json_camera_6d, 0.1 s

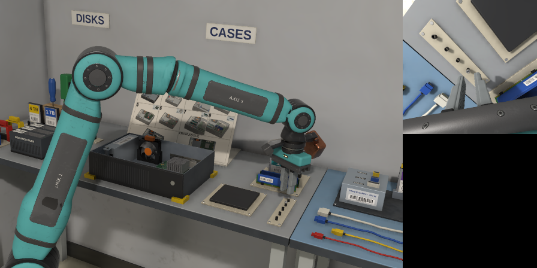R 254 160 1321, -6 94 33, -57 -30 76, 18. Base. Camera 1430, 5 -94 -32
{"arm": {"position": [0.254, 0.160, 1.321], "rotation": [-0.816, 0.146, -0.559, -0.575, -0.301, 0.761], "gripper": 0.018}, "base": [0.000, 0.000, 0.000]}

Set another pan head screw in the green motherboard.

{"arm": {"position": [0.256, 0.171, 1.322], "rotation": [-0.816, 0.147, -0.559, -0.576, -0.297, 0.762], "gripper": 0.018}, "base": [0.000, 0.000, 0.000]}
